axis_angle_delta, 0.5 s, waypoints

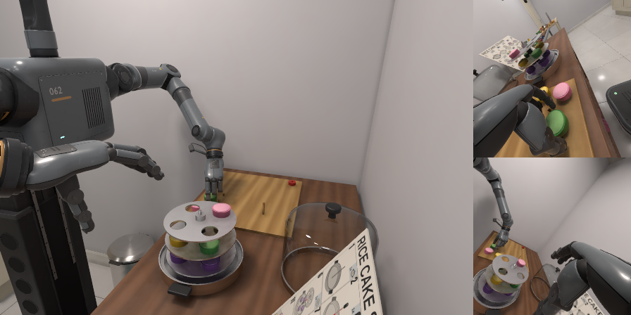R 436 -289 332, 25 44 -86, 44 75 50, 96, tips 17 -13 122, 29 106 123, 6 107 125, -18 107 121. L 399 260 41, 0 -1 -100, -34 94 -1, 39, tips 17 -8 124, 27 -84 125, 6 -44 75, -13 -40 66. Base. Camera 705 -627 544, -22 91 -35, 97 24 1

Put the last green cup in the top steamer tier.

right position: 0.0 0.0 0.0
left position: 0.0 0.0 -0.1; rotation: 0.58 -0.76 0.29 0.1; gripper: 3.3; thumb: 0.0 -0.4 0.0; index: 0.0 0.5 0.0; middle: 0.0 0.0 -0.1; ring: 0.0 0.0 0.0
base: 0.0 0.0 0.0
